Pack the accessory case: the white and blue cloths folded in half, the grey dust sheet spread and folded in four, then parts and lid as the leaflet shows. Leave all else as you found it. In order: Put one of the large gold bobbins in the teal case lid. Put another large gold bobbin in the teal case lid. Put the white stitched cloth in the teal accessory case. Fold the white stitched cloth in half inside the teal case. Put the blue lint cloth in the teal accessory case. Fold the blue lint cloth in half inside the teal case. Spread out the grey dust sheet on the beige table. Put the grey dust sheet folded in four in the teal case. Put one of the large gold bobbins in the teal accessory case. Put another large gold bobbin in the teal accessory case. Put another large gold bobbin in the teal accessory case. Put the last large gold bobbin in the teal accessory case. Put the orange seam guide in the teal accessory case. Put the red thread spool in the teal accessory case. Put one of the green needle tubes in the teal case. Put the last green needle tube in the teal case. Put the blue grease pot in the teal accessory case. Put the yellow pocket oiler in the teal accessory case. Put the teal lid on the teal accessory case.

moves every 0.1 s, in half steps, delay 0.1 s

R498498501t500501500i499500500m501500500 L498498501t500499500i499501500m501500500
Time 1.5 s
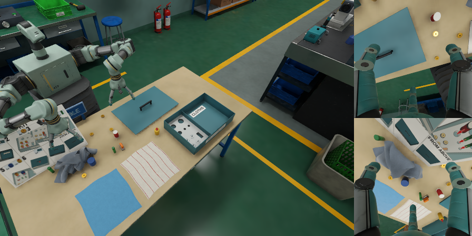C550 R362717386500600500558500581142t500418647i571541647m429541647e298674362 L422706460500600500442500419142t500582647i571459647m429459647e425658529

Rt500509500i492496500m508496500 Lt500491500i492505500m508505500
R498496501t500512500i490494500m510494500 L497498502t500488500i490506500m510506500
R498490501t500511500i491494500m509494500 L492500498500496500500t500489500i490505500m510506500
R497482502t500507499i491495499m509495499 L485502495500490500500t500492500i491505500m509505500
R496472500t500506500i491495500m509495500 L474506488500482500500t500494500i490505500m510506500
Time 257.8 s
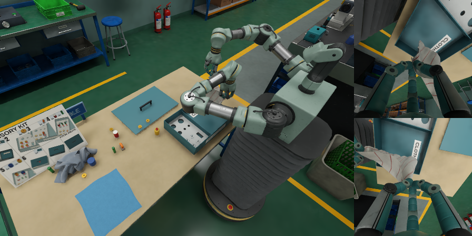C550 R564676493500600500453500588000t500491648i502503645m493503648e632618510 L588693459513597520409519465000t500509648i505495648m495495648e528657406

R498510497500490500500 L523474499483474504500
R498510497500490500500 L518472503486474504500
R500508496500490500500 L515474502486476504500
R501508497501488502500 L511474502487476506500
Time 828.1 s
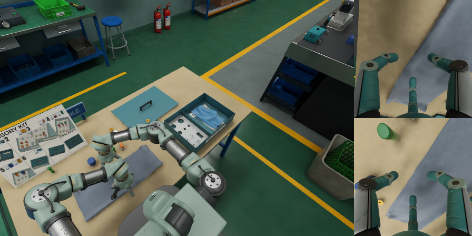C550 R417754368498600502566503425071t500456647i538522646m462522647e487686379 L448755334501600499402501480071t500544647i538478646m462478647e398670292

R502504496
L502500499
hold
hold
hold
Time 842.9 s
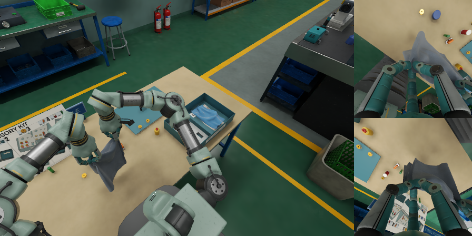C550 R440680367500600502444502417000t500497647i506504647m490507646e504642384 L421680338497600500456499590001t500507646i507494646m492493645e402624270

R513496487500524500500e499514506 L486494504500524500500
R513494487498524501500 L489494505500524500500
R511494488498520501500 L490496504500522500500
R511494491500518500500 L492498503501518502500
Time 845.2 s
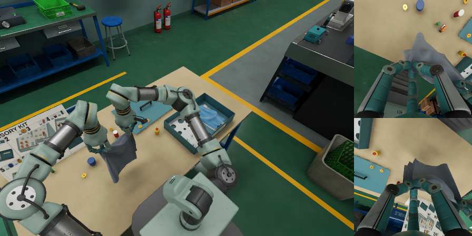C550 R456679376501600502427502432000t500497647i506504647m490508646e517644396 L430679351497600500478499598001t500507646i507494646m492493645e414624281

B498447500
B498443501
B497438500
B497434500
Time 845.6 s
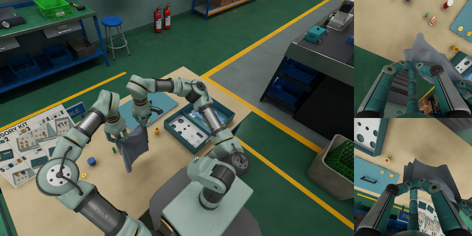C550 R472679391501600502427502432000t500497647i506504647m490508646e532644410 L446679366497600501478499597001t500507646i507494646m492493645e430624295

B497432500
L506496501 B497430500
B497427500
B497425500
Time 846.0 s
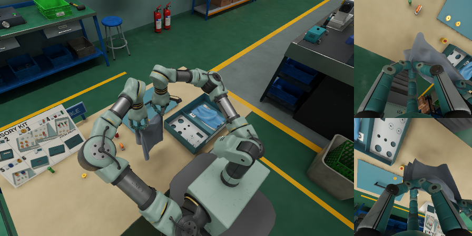C550 R493679410501600502427502432000t500497647i506504647m490508646e553644428 L468679385497600500478499598001t500507646i507494646m492493645e450624314

B497424501
B497424500
B497424500
B497425500
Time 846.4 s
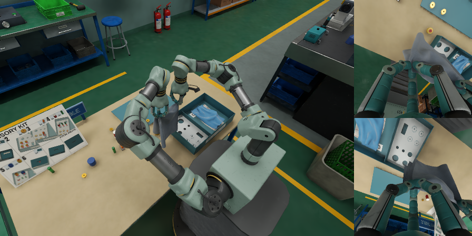C550 R516679431501600502427502432000t500497647i506504647m490508646e575644449 L491679406497600500478499597001t500507646i507494646m492493645e473624334

B497426501
B497427500
B497429500
B497432500
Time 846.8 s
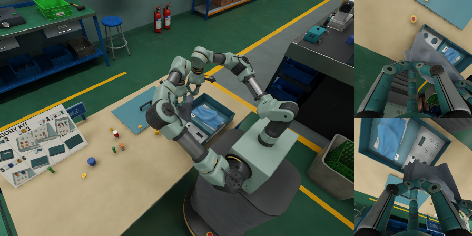C550 R539679451501600502427502432000t500497647i506504647m490508646e598644469 L513679426497600500478499597001t500507646i507494646m492493645e495624354

B497435501
B497438500
B497442500
B498446500
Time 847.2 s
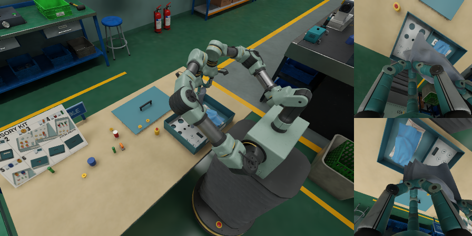C550 R558679468501600502427501432000t500497647i506504647m490508646e618644487 L532679444497600500478499597001t500507646i507494646m492493645e516624372

B498451500
B498456500
B498461500
B499466501
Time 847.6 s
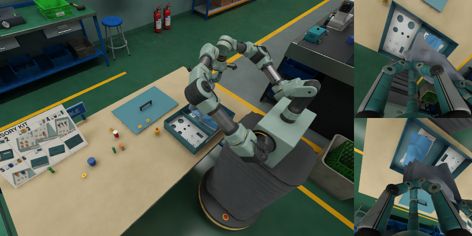C550 R573679482501600501427501432000t500497647i506504647m490508646e633644501 L547679457497600500478499597001t500507646i507494646m492493645e531624386

B499472500
B499479500
B499485500
B500491500
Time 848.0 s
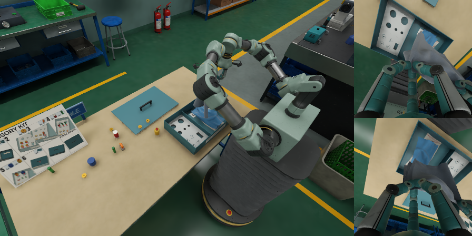C550 R581679489500600501427501432000t500497647i506504647m490508646e642644509 L555679464497600500478499597001t500507646i507494646m492493645e539624394

hold
hold
hold
hold
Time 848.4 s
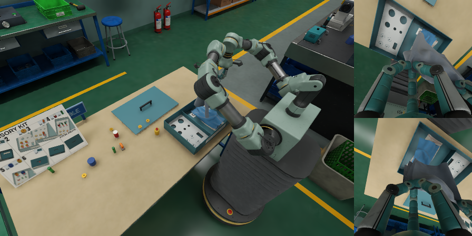C550 R581679489501600502427502432000t500497647i506504647m490508646e643644510 L555679465497600500478499597001t500507646i507494646m492493645e541624396

hold
hold
hold
hold
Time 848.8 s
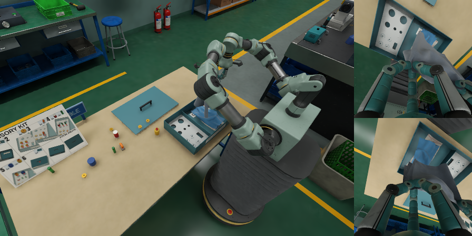C550 R581679490501600502427502432000t500497647i506504647m490508646e643644510 L556679465497600500478499597001t500507646i507494646m492493645e541624396

hold
hold
hold
hold
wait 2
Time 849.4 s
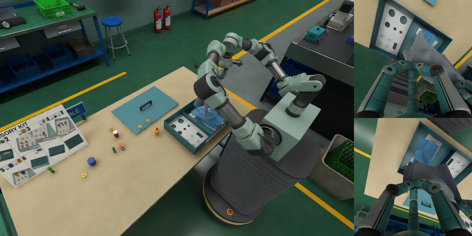C550 R581679489501600502427502432000t500497647i506504647m490508646e643644510 L556679465497600500478499597001t500507646i507494646m492493645e541624396

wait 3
R502498499 L502498499
R498498501 L498498501
R495496503501500502500 L495498503501500502500
R489496509504500502500 L488496508502500503500
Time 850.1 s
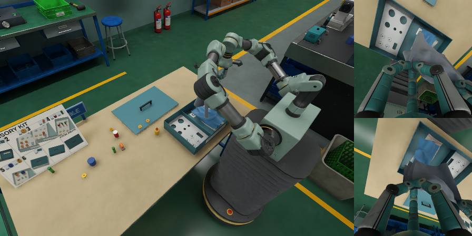C550 R581679490501600502427502432000t500497647i506504647m490508646e643644510 L555679465497600500478499597001t500507646i507494646m492493645e541624396

R484496515505500504500 L483496514505500504500
R475496521506500506500 L475494521506500506500
R468494525507500507500 L468496525507500507500
R464494530508500509500 L465494527508500509500
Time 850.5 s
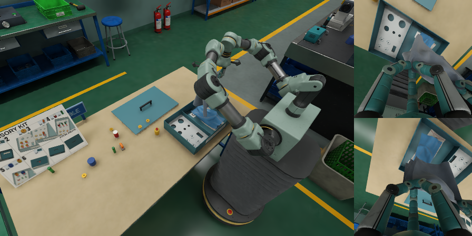C550 R578679493498600504427502432000t500497647i506504647m490508646e642643510 L552679468495600503478496597001t500507646i507494646m492493645e541624397

R463494531508500509500 L463494528508500509500
R463494531508500509500 L463494531510500508500
R463492531508500509500 L461494532508500509500
R464492533508500509500 L461494532508500509500
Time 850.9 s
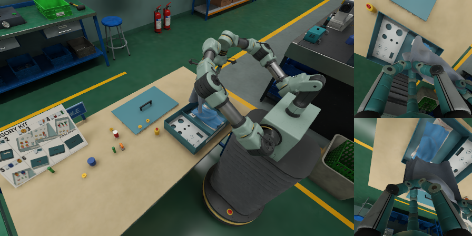C550 R571678498494599509427501432000t500497647i506504647m490508646e640643508 L545678473490599508478490597001t500507646i507494646m492493645e542625399

R464494533510500508500 L463494531508500509500
R463494531510500508500 L463494531510500508500
R463496531510500508500 L463496528510500508500
R464496530509500511500 L465498527508500509500
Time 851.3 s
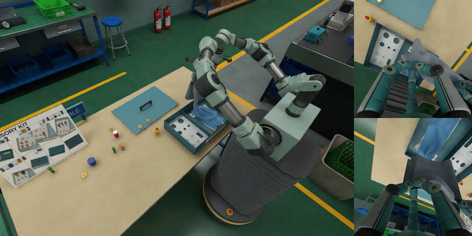C550 R565678504490599514427502432000t500497647i506504647m490508646e637642506 L539678479486598512478485596001t500507646i507494646m492493645e543626401

R468498528509500511500 L468498528509500511500
R471498528509500511500 L471498528509500511500
R474500526508500509500 L472500527511500510500
R474500526508500509500 L473500524508500509500
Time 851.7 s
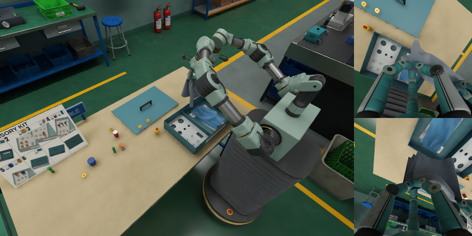C550 R559678510484597519427501432000t500497647i506504647m490508646e635643505 L533678485481597517479479596001t500507646i507494646m492493645e543628404

R475502523508500509500 L475502523508500509500
R475502523508500509500 L475502523508500509500
R477502524508500509500 L477502524510500508500
R476500525510500508500 L477502524510500508500
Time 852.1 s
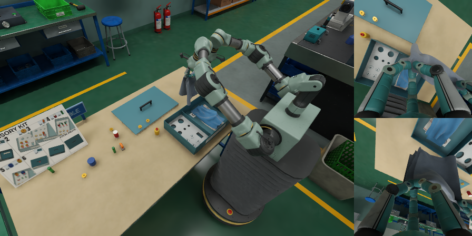C550 R554678515480595523427501432000t500497647i506504647m490508646e633645504 L528678489476595522480474594001t500507646i507494646m492493645e543629406

R476500525510500508500 L476500525508500509500
R475502523510500508500 L475502523508500509500
R477504524508500509500 L475502523508500509500
R477504524508500509500 L476504522508500509500
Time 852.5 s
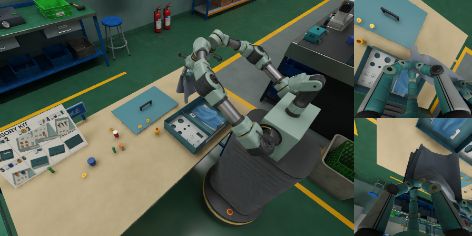C550 R549679519476593528427501432000t500497647i506504647m490508646e631646503 L523679494472592526482468593001t500507646i507494646m492493645e544631408

R479504523508500509500 L479504523508500509500
R480506520507500507500 L481508519507500507500
R483510518506500506500 L483510518506500506500
R485514514 L485514514505500504500
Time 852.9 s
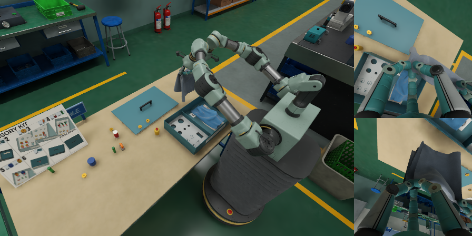C550 R545680524472590532427501432000t500497647i506504647m490508646e630648503 L520680498468590530483463592001t500507646i507494646m492493645e544634410

R489518512502500503500 L489518512
R491522508 L491522508
R494524506 L494524506
R496524505 L494524506
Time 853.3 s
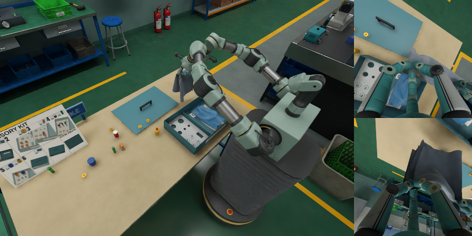C550 R543684526470590533427501432000t500497647i506504647m490508646e628651503 L517684501467589531484462591001t500507646i507494646m492493645e543637411

R496524505 L495524503
R496520505 L495522503
R497518502 L497518502
R498512501 L498512501
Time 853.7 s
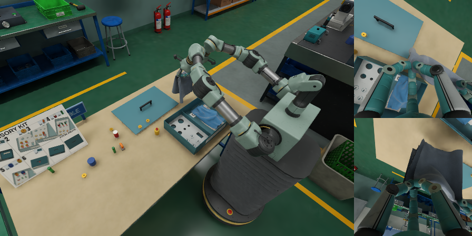C550 R542688527470590533427501432000t500497647i506504647m490508646e628654503 L516688502467589531484462591001t500507646i507494646m492493645e542639412

R500506500 L500506500
R502502499
hold
hold
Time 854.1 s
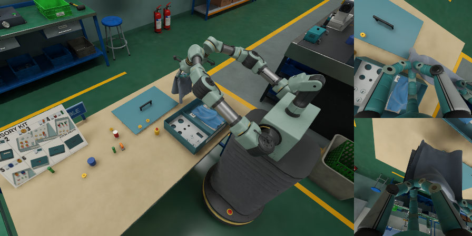C550 R541690528470590533427501432000t500497647i506504647m490508646e627655503 L515690502467589531484462591001t500507646i507494646m492493645e542641413

hold
hold
hold
L502498496
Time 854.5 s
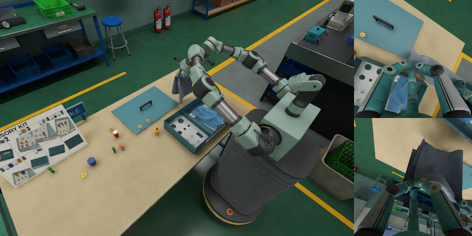C550 R541690528470590533427501432000t500497647i506504647m490508646e627655503 L515690502467589531484462591001t500507646i507494646m492493645e542641413

R505496497 L504498495
hold
hold
hold
hold
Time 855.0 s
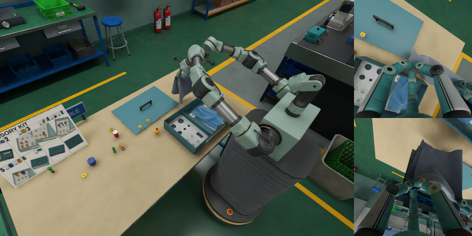C550 R541690528470590533427501432000t500497647i506504647m490508646e627655504 L516690502467589531484462591001t500507646i507494646m492493645e542641413

hold
hold
hold
hold
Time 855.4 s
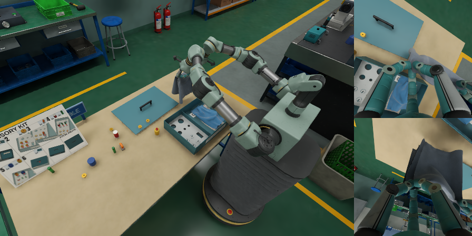C550 R541690528470590533427501432000t500497647i506504647m490508646e627655504 L516690502467589531484462591001t500507646i507494646m492493645e542641413

hold
hold
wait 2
R503498498 L503498498
R503500498 L503500498
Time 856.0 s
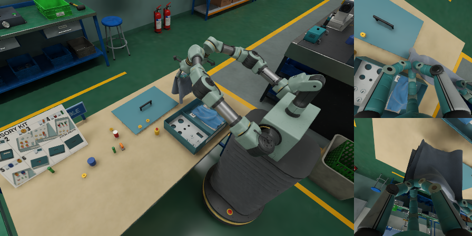C550 R541690528470590533427501432000t500497647i506504647m490508646e627655504 L516690502467589531484462591001t500507646i507494646m492493645e542641413

R503502498 L503504498
R503508498 L502508496
R505514497 L504514495
R505520497 L504520495
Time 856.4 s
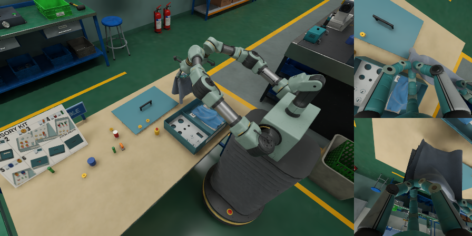C550 R542690528470590533427501432000t500497647i506504647m490508646e628656504 L516691502467589531484462591001t500507646i507494646m492493645e542641413

R506524494 L506524494
R507526493 L507526493
R509526492 L509526492
R511524488 L511524488
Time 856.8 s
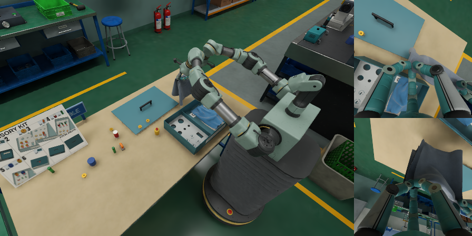C550 R542695527470590533427501432000t500497647i506504647m490508646e628658505 L516695502467589531484462591001t500507646i507494646m492493645e540643412

R515522486 L515522486
R520520483499500498500 L519518481499500498500
R522516479 L522516479
R524514478498500497500 L523514476498500497500
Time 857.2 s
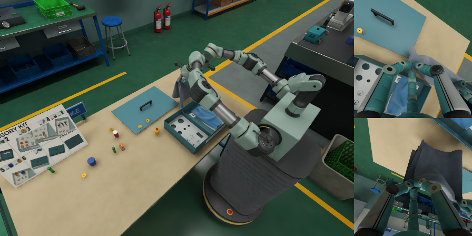C550 R544699525470590533427501432000t500497647i506504647m490508646e631661508 L518699500467589531484462591001t500507646i507494646m492493645e538644410

R524512475 L524512475
R525514477496502498500 L524512475496500498500
R526514474496500498500e511506510 L526514474496500498500
R526516474495500496500e510506508 L528514473495500496500
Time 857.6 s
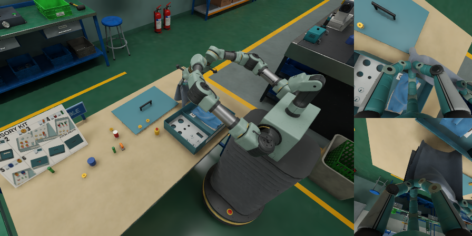C550 R547702522472590532427501432000t500497647i506504647m490508646e633663510 L522702496468590530483463591001t500507646i507494646m492493645e536644407

R528514473494500494500e509504506 L528516473495500496500
R529516472494500494500e506506506 L529516472494500494500
R530518469493500493500 L531518471493500493500
R533518470493500493500 L530518469492500491500
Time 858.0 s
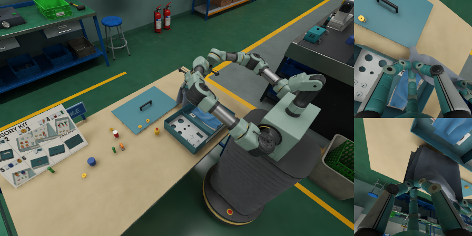C550 R552705517474592529427501432000t500497647i506504647m490508646e636663511 L526705492470591528482466592001t500507646i507494646m492493645e535643405

R533518470492500491500 L532518468492500491500
R533518470492500491500 L530518469492500491500
R530520469492500491500 L533518470493500493500
R530520469493500493500 L530520469493500493500
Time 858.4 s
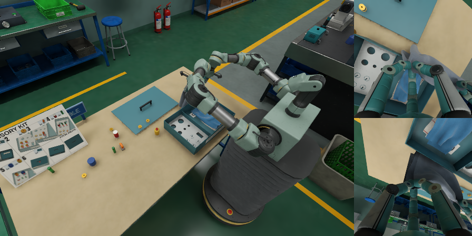C550 R557708512478594525427501432000t500497647i506504647m490508646e638664513 L531708486475594523481471594001t500507646i507494646m492493645e534644403

R530520469493500493500 L533520470493500493500
R531520471493500493500 L530522469492500491500
R531520471493500493500 L531520471493500493500
R531522471493500493500 L528522470493500493500
